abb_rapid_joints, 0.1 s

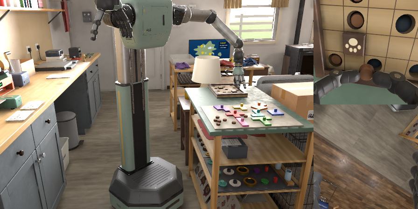R joints -6 139 1 98 -73 47 19, 430 -504 1295, 0 0 -100, 0 100 0, 126, tips 0 -75 145, 23 74 147, 0 74 147, -23 74 147. L joints 64 90 -108 81 -41 13 42, 319 649 838, 11 -10 -99, -74 65 -14, 15, tips 0 18 129, 23 -96 135, 0 -15 131, -23 -95 136. Torso joints 841. Base. Camera 1276 -1068 1365, -69 64 -33, 69 73 -2
T_ROB_R: MoveAbsJ [-6.0,139.2,1.2,98.2,-73.0,47.2,19.0], vmax, fine, tool0;
T_ROB_R: g_MoveTo 126.1;
T_ROB_R: Set_thumb [0.0,-75.3,145.1];
T_ROB_R: Set_index [23.0,73.6,146.7];
T_ROB_R: Set_middle [0.0,73.6,146.7];
T_ROB_R: Set_ring [-23.0,73.6,146.7];
T_ROB_L: MoveAbsJ [64.2,90.3,-108.0,80.6,-41.0,12.9,42.4], vmax, fine, tool0;
T_ROB_L: g_MoveTo 15.4;
T_ROB_L: Set_thumb [0.0,17.9,128.8];
T_ROB_L: Set_index [23.0,-96.1,134.8];
T_ROB_L: Set_middle [0.0,-15.2,130.5];
T_ROB_L: Set_ring [-23.0,-95.1,135.6];
Set_torso [840.5];
Set_base [0.0,0.0,0.0];

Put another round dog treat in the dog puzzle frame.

T_ROB_R: MoveAbsJ [-6.0,139.2,1.1,98.3,-73.0,47.1,19.0], vmax, fine, tool0;
T_ROB_L: MoveAbsJ [62.8,89.0,-108.9,77.8,-38.8,14.4,42.1], vmax, fine, tool0;
T_ROB_L: g_MoveTo 0.6;
T_ROB_L: Set_thumb [0.0,16.0,127.8];
T_ROB_L: Set_index [23.0,-96.9,134.5];
T_ROB_L: Set_middle [0.0,-12.6,129.2];
T_ROB_L: Set_ring [-23.0,-96.6,134.8];
Set_base [-0.1,0.0,0.0];
